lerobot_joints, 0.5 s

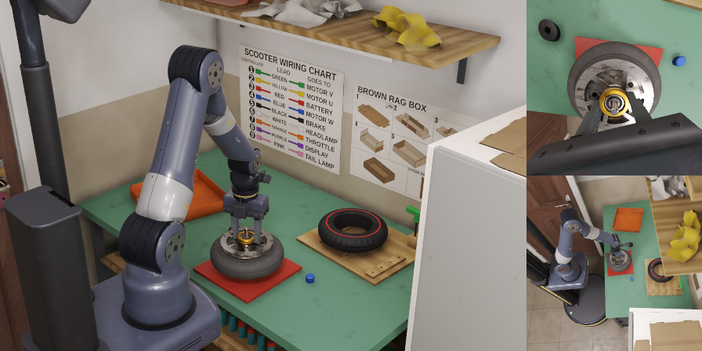R joints -16 36 106 0 38 -10, 419 104 113, 0 0 -100, 43 -90 0, 49. Torso joints 552. Base. Camera -595 -1011 1060, 62 64 -45, 72 -70 -1
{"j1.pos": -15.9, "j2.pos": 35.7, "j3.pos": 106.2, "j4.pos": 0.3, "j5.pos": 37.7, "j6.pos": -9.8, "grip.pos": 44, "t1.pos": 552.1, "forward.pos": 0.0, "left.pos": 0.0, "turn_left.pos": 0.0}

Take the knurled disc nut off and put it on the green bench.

{"j1.pos": -15.9, "j2.pos": 35.4, "j3.pos": 106.4, "j4.pos": 0.2, "j5.pos": 37.7, "j6.pos": -75.6, "grip.pos": 36, "t1.pos": 552.2, "forward.pos": 0.2, "left.pos": -0.1, "turn_left.pos": 0.0}
